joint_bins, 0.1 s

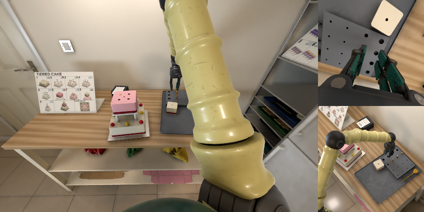R joints 138 12 -37 90 21 -51 -13, 698 -642 153, 0 1 -100, 59 81 1, 31. Torso joints 556. Base. Head -37 38. Camera 119 -53 616, 62 -48 -62, -61 -80 0

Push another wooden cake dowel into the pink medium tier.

124 132 128 125 129 130 129 71 128 128 128 128 128 128
